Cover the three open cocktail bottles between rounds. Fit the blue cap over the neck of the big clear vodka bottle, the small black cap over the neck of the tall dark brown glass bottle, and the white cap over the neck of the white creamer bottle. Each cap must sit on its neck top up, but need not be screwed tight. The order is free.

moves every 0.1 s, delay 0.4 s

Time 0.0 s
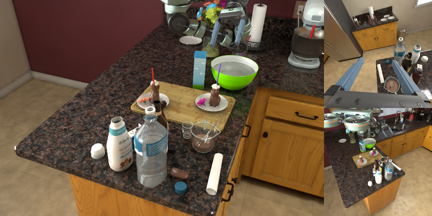C535 R553611506469552421418528550080e589644590

hold
Re502494510
Re504485525
Re504477535
Re502474536
Re499472535
Re497471533
Re495469531
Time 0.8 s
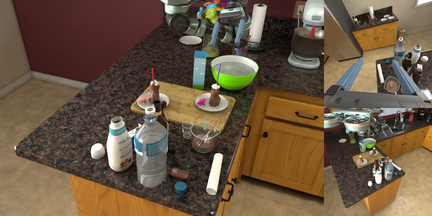C535 R553611506469552421418528550080e590641595

Re492465531
hold
hold
hold
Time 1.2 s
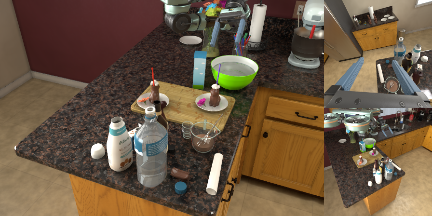C535 R553612506469552421418528550080e590628610

R497508495501500501474e498490506
R494517490502500502500e499489502
R490527485503500502500
R488534479504499502500
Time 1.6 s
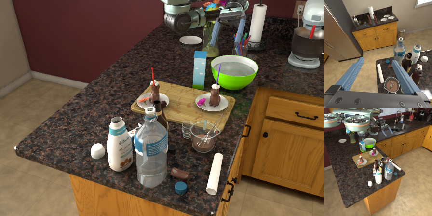C535 R553611506469552421418527550080e588619618

R487538476505498502500
R486541476506499501500
R486541476506499500500
R487541476506498500500
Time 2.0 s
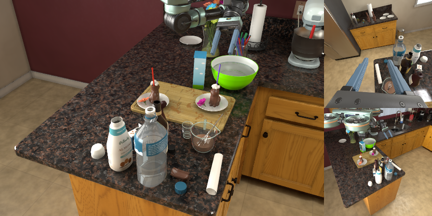C535 R550621501468554422417523551054e588617617

R487542475506498501500
R487541475505498501500
R488541475505498501500
R488541476505498501500
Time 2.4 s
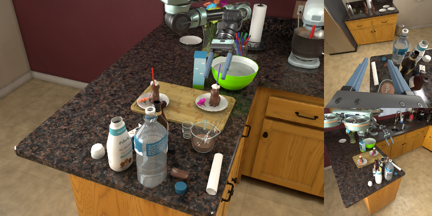C535 R544639490468561427416518551054e591615607

R487541476505498501500
R486541476506498501500
R484541476506498501500
R483540476506497500500
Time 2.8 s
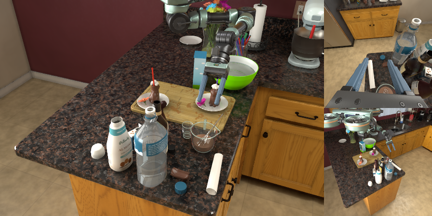C535 R538658479469566432414512550054e593616591

R483540476505497500500
R482539476505498501500
R481539477505498501500
R481540478505497501500
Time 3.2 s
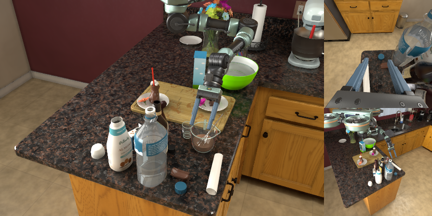C535 R531676468470572437413506549054e591624573

R484539480504498500500
R487536483503499499500
R491528488
R495520493
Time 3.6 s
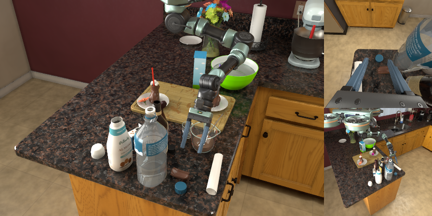C535 R522694457471576442411501546054e584633557

R498510497
R500502499
hold
hold
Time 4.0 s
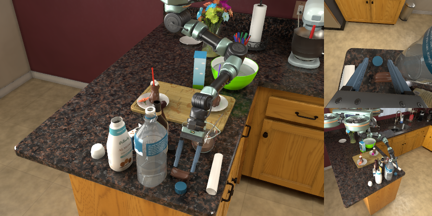C535 R517709451473579445410500544054e576641547

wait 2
R499507498
R498515496
R497522495
R496526494
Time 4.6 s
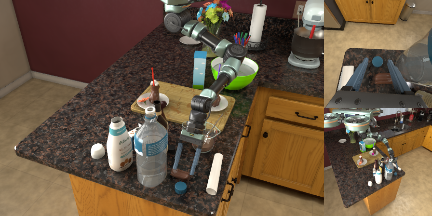C535 R517710450473579445410500544054e575642546

R497526494
R497524494
R498518495
R499512497
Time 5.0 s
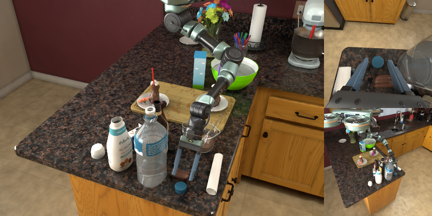C535 R516717448473579445410500544054e572645545

R499506498
R500502499
hold
R500500500500499500484
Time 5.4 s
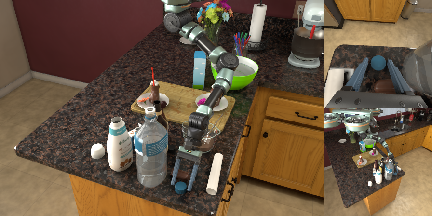C535 R515727446473579445410500544054e567650543

hold
hold
hold
hold
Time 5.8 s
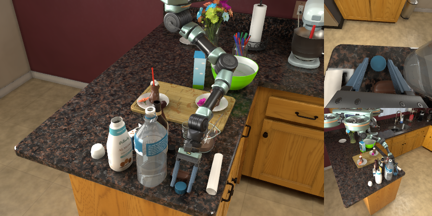C535 R514728445473579445410500544053e566651542

R500500500500500500495
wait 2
R501490502
R503479503e510486501
R505467503e514480502
R505458504501499500500
R506451503501498500500
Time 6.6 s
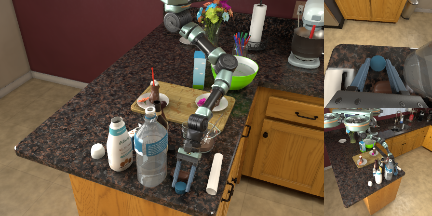C535 R514728446473579444410500544043e566651542

R505449502500497500500
R503449503500497500500
R501449504500498500500
R498449504500498500500
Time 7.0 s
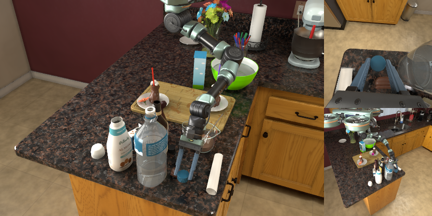C535 R517711447474579444409500542043e572644544

R497449504500497500500
R494449505
R491449506500498500500
R488450506500497500500
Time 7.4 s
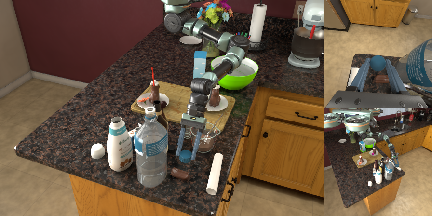C535 R518688449476579443408500539043e577632545

R486452507500497500500
R485455507500498500500
R486458506500498500500
R489468504
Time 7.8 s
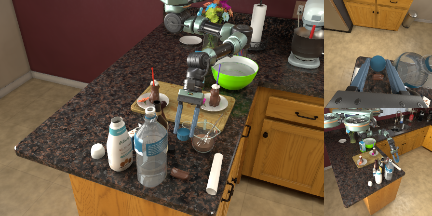C535 R515665451479579442406500535043e578620545

R491478503500499500500
R495489501
R499497500
hold
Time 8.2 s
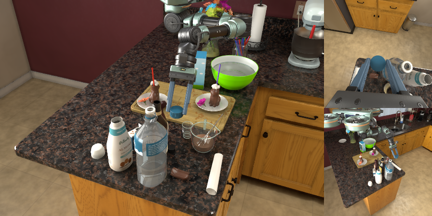C535 R508645454481579441405501532043e576608543

hold
R492501503
R482501506
R471501509
R465503511
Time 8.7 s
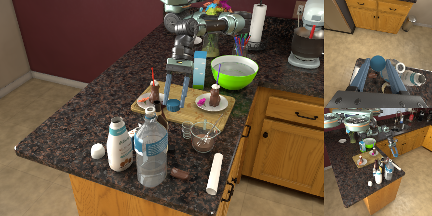C535 R507641455481579441405501531043e574605542

R468506510
R475509508
R485509505
R494508503
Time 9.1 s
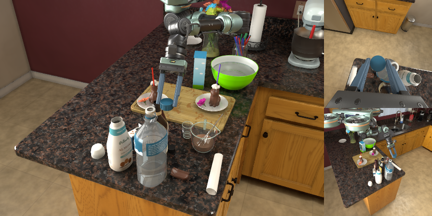C535 R499642457481579441405501531043e571603539

R499508501
R500507500
hold
R500501500
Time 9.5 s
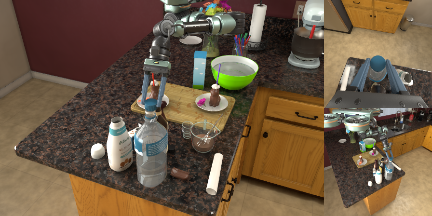C535 R488645461482579441405501531043e566603534

hold
hold
R501504500
R500508500
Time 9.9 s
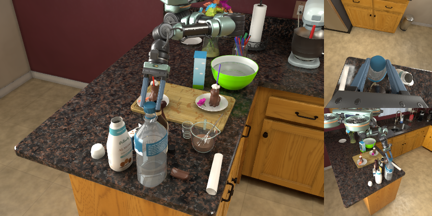C535 R488648461481579441405500531043e566604534

R500508500
R500507500
R500505500
R500502500501500500500
hold
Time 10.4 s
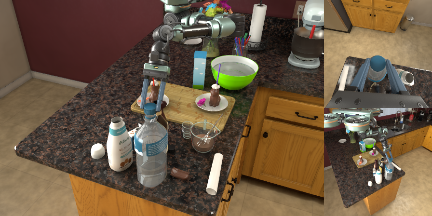C535 R488650461481579441405500531043e566605534

hold
R500502500500500500522
hold
hold
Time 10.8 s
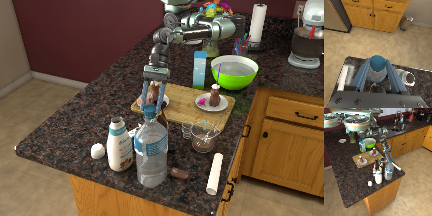C535 R488651461481579441405500531043e566606534

hold
hold
hold
R502491504
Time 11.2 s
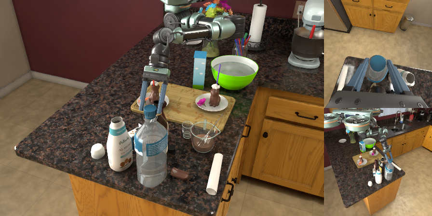C535 R488651461481578441405500531058e567606534

R505483509
R512485516501501500500
R520492522502503499500
R528504527503504499500
R533516529503505499481e529508535
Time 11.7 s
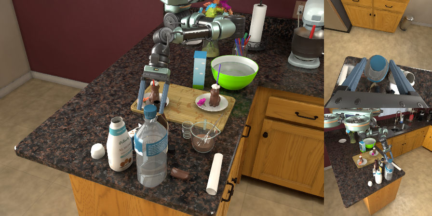C535 R488650462481579441405500531065e567605534

R533525529503505499500
R530531527503505499500
R528536525503505499500
R526538523502504499500
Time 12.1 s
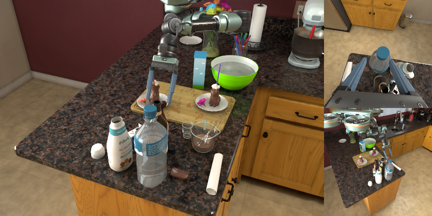C535 R497647471480580444406500534065e575604543

R523540522502504499500
R521542522502504499500
R518543523502504499500
R512543524502504499500
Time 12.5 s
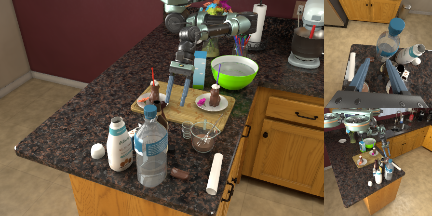C535 R511660483476583449409500542046e587612560

R502540525503503498500
R491536525503503498500
R482532521503502498500
R477528516503501498500
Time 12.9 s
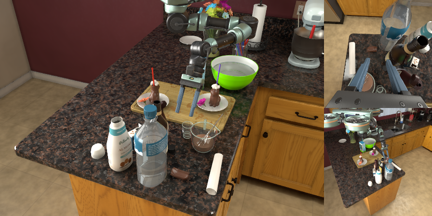C535 R520679493474584452412500547046e592622575

R482524508502500499500
R491520501
R497512499
hold
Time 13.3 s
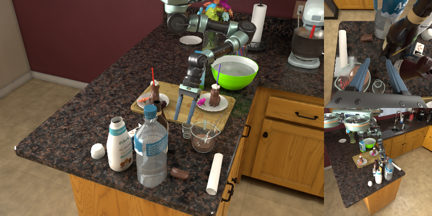C535 R517695504474586457414500551046e591631579

hold
hold
hold
R498509498
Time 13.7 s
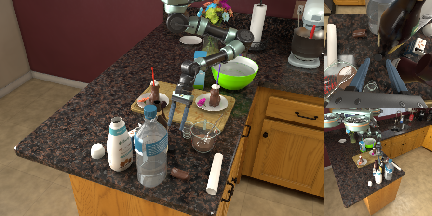C535 R512704505475587458414500551046e589638575

R496519496
R495530493
R495537491
R494537491
R495533493
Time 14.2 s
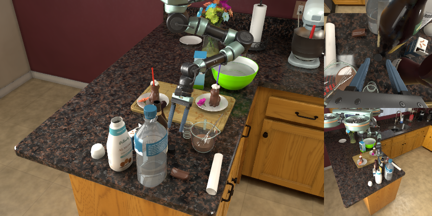C535 R511706505475587458414500551046e589639575

R496525494
R497517496
R499509498
hold
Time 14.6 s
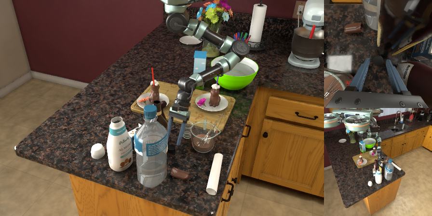C535 R509722501475587458414500551046e585648572

hold
R500499500500500500485
R500500500
hold
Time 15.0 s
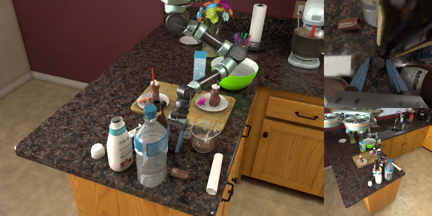C535 R508729500475587458414500551046e582653570

hold
hold
R500501500500500500494
hold
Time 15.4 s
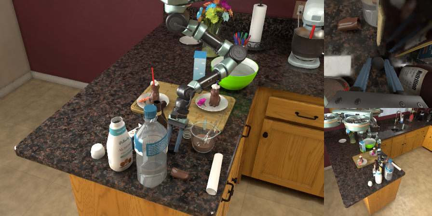C535 R508728500475587458414500551035e582653570

hold
R502491501
R504479502
R509468501499502501500
R513461499e516467505
R513454497499500501500
R511451496499498500500
R507450496500496500500
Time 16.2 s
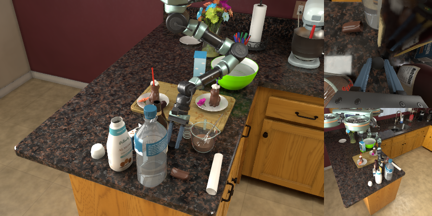C535 R509722500475587458414500552035e583651571

R503449497501495500500
R501449497501494500500
R498449498501493499500
R495449499501493499500
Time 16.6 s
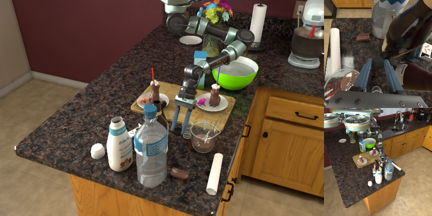C535 R515701499475586456414500551035e589637573

R492451499501493500500
R489454499500494500500e494469483
R487458500500495500500
R488467500500496500500
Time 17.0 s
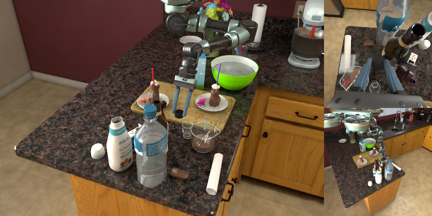C535 R515678498480587456409500542035e590624569

R491478500
R496490500500499500500
R499497500
hold
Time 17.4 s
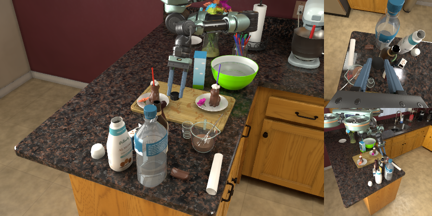C535 R510658498484587454406500534035e587611562

hold
R493501496
R485501492
R477502488
R473504486
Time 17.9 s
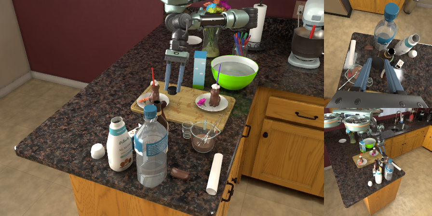C535 R508654498485588454405500532035e586606559

R476507487
R482509491
R491509496
R497507499
